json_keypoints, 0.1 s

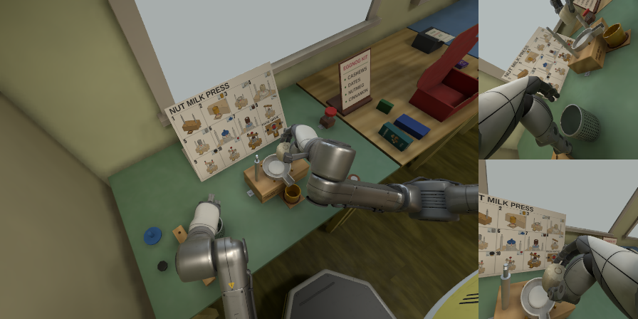R 574 17 200, 33 17 -93, 83 -53 20, 48, tips 13 17 134, 26 82 136, 7 81 135, -11 47 60. L 518 320 103, 28 12 -95, -80 58 -16, 94, tips 10 4 134, 25 -106 135, 7 -106 135, -11 -43 71. Base. Camera 238 307 789, 53 -20 -83, -46 -89 -7
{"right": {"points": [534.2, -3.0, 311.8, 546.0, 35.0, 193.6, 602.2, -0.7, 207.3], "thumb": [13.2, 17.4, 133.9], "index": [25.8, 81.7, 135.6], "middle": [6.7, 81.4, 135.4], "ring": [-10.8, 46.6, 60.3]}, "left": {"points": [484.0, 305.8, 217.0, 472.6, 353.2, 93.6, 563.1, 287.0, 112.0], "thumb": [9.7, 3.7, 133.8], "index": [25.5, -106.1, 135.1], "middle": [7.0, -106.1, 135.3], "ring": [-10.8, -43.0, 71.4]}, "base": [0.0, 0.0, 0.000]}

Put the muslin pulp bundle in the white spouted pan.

{"right": {"points": [549.4, 7.7, 271.6, 567.6, 42.9, 155.3, 611.5, 15.0, 165.8], "thumb": [12.1, 29.4, 132.2], "index": [25.4, 76.7, 135.2], "middle": [6.6, 76.4, 134.2]}, "left": {"points": [483.8, 304.9, 217.4, 472.4, 352.5, 94.0, 562.9, 286.1, 112.4], "thumb": [9.3, 3.9, 133.7], "middle": [6.9, -106.4, 135.3], "ring": [-10.8, -43.0, 71.5]}, "base": [-0.1, 0.1, 0.000]}
